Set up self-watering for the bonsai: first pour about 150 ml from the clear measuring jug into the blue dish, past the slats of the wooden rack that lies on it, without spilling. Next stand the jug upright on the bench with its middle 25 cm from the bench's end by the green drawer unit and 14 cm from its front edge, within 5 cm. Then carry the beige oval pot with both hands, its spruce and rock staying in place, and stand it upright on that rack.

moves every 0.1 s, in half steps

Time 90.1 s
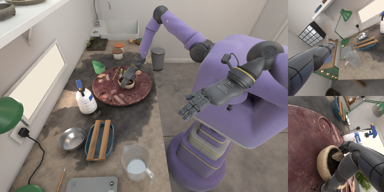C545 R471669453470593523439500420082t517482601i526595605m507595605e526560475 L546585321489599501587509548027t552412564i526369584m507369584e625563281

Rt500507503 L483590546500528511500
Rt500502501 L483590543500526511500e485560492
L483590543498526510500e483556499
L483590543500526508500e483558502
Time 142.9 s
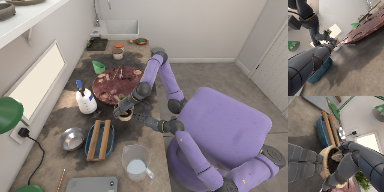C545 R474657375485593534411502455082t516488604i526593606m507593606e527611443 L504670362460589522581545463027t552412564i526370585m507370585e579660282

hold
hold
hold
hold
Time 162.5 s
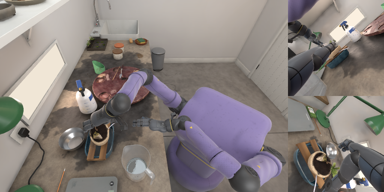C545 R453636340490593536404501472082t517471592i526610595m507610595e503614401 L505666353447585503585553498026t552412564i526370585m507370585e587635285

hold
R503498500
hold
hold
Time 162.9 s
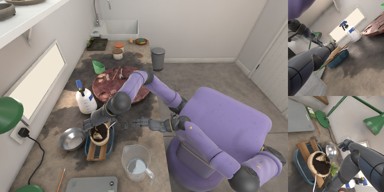C545 R453635340491593536404501472082t517471592i526610595m507610595e503614401 L505666353447585504585553498026t552412564i526370585m507370585e586635285

hold
hold
hold
hold
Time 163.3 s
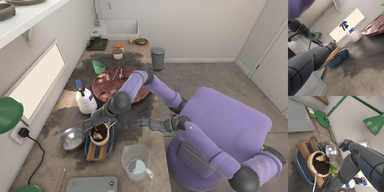C545 R453635340490593536404501472082t517471592i526610595m507610595e503614401 L505666353447585504585553498026t552412564i526370585m507370585e586635285

hold
hold
hold
hold
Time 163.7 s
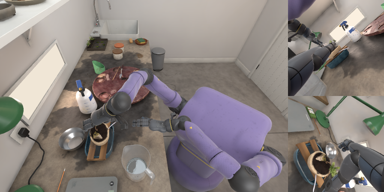C545 R453635340490593536404501472082t517471592i526610595m507610595e503614401 L505666353447585504585553498026t552412564i526370585m507370585e586635285

hold
hold
hold
hold
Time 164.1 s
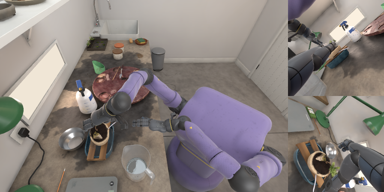C545 R453635340490593536404501472082t517471592i526610595m507610595e503614401 L505666353447585504585553498026t552412564i526370585m507370585e586635285

done
